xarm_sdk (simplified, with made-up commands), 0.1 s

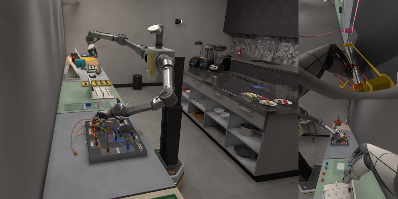R 553 -430 422, -41 19 -89, 42 91 0, 14, tips 16 29 122, 18 73 123, 7 47 80, -11 44 71. L 660 399 65, 77 20 -61, -28 96 -4, 0, tips 18 -40 122, 19 -63 123, 7 -48 68, -11 -47 60. Base. Camera 747 1883 759, -30 -90 -32, -95 30 4
right.set_servo_cartesian([553.1, -429.8, 422.3, 179.7, -26.8, 155.3])
right.set_gripper_position(118)
right.move_thumb(16.1, 29.1, 122.2)
right.move_index(17.5, 72.8, 123.5)
right.move_middle(6.6, 46.6, 80.3)
right.move_ring(-11.0, 43.5, 71.4)
left.set_servo_cartesian([660.4, 399.0, 65.3, -176.5, 52.6, -160.9])
left.set_gripper_position(0)
left.move_thumb(18.0, -40.2, 122.2)
left.move_index(19.4, -63.2, 122.7)
left.move_middle(7.0, -48.5, 67.8)
left.move_ring(-10.7, -47.1, 60.2)
base.move(0.0, 0.0, 0.0)

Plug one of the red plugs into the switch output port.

right.set_servo_cartesian([553.5, -429.5, 422.3, 179.7, -26.8, 155.2])
right.set_gripper_position(117)
right.move_thumb(16.0, 28.7, 122.2)
right.move_index(17.0, 72.8, 123.4)
right.move_middle(6.5, 46.8, 80.6)
right.move_ring(-11.1, 43.2, 70.9)
left.set_servo_cartesian([659.9, 399.3, 63.2, -176.6, 52.5, -160.9])
left.move_thumb(21.9, -72.0, 103.6)
left.move_index(25.5, -32.5, 101.5)
left.move_middle(7.0, -47.8, 68.4)
left.move_ring(-10.7, -46.5, 60.3)
base.move(0.2, 0.0, 0.0)
